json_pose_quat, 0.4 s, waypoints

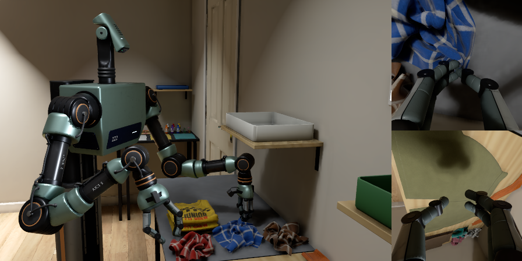R 442 -296 951, 42 0 -91, 64 71 30, 28, tips 0 -23 146, 12 22 147, -12 22 147. L 542 236 797, 2 -1 -100, -70 71 -2, 0, tips 0 6 146, 12 -4 148, -12 -3 147. Base. Camera 827 -1117 1413, -34 92 -18, 94 35 1
{"right": {"position": [0.442, -0.296, 0.951], "rotation": [0.198, 0.370, 0.904, 0.083], "gripper": 0.028, "thumb": [0.000, -0.023, 0.146], "index": [0.012, 0.022, 0.147], "middle": [-0.012, 0.022, 0.147]}, "left": {"position": [0.542, 0.236, 0.797], "rotation": [0.008, -0.381, 0.924, -0.007], "gripper": 0.000, "thumb": [0.000, 0.006, 0.146], "index": [0.012, -0.004, 0.148], "middle": [-0.012, -0.003, 0.147]}, "base": [0.000, 0.000, 0.000]}

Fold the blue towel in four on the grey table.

{"right": {"position": [0.441, -0.296, 0.951]}, "left": {"position": [0.532, 0.272, 0.797], "rotation": [0.014, -0.347, 0.938, 0.007], "thumb": [0.000, -0.021, 0.129], "index": [0.012, 0.019, 0.135], "middle": [-0.012, 0.017, 0.136]}}
